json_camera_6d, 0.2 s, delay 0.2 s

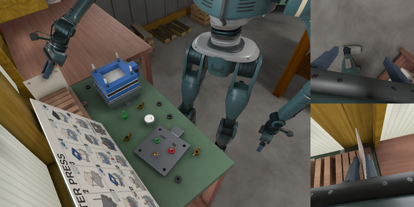R -452 -120 845, -52 80 30, -58 -59 56, 16. L 594 212 1135, 7 65 76, -60 63 -48, 110. Camera 1533, -7 -65 -75
{"right": {"position": [-0.452, -0.120, 0.845], "rotation": [-0.625, -0.120, -0.771, -0.580, -0.589, 0.563], "gripper": 0.016}, "left": {"position": [0.594, 0.212, 1.135], "rotation": [0.794, 0.427, -0.433, -0.604, 0.634, -0.483], "gripper": 0.110}}

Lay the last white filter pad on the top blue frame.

{"right": {"position": [-0.451, -0.120, 0.845], "rotation": [-0.625, -0.120, -0.771, -0.580, -0.589, 0.562], "gripper": 0.000}, "left": {"position": [0.594, 0.212, 1.135], "rotation": [0.794, 0.427, -0.433, -0.604, 0.634, -0.483], "gripper": 0.110}}
